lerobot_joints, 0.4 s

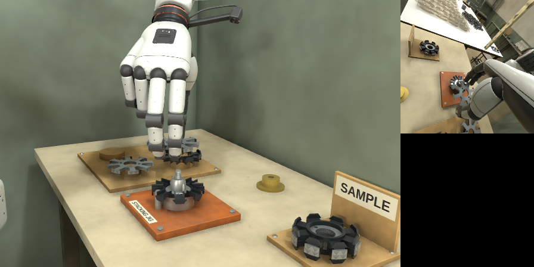R joints -45 25 99 -52 109 121, 434 250 104, 0 0 -100, -27 -96 0, 82, tips 21 14 177, 34 117 178, 8 118 178, -14 60 80, -31 60 73. Torso joints 467. Camera 374 -414 290, 15 95 -26, 99 -15 2
{"j1.pos": -44.6, "j2.pos": 24.8, "j3.pos": 99.1, "j4.pos": -52.3, "j5.pos": 108.9, "j6.pos": 120.8, "grip.pos": 60, "thumb_x.pos": 20.9, "thumb_y.pos": 14.4, "thumb_z.pos": 176.6, "index_x.pos": 33.8, "index_y.pos": 117.2, "index_z.pos": 178.0, "middle_x.pos": 8.4, "middle_y.pos": 117.7, "middle_z.pos": 178.1, "ring_x.pos": -14.1, "ring_y.pos": 60.3, "ring_z.pos": 79.9, "little_x.pos": -31.2, "little_y.pos": 59.6, "little_z.pos": 72.6, "t1.pos": 466.7}

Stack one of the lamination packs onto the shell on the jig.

{"j1.pos": -38.1, "j2.pos": 24.9, "j3.pos": 99.4, "j4.pos": -47.5, "j5.pos": 111.2, "j6.pos": 128.3, "grip.pos": 49, "thumb_x.pos": 22.9, "thumb_y.pos": 26.4, "thumb_z.pos": 176.6, "index_x.pos": 32.9, "index_y.pos": 110.8, "index_z.pos": 177.8, "middle_x.pos": 8.5, "middle_y.pos": 112.4, "middle_z.pos": 177.5, "ring_x.pos": -14.3, "ring_y.pos": 60.6, "ring_z.pos": 79.5, "little_x.pos": -30.7, "little_y.pos": 59.6, "little_z.pos": 72.6, "t1.pos": 466.7}
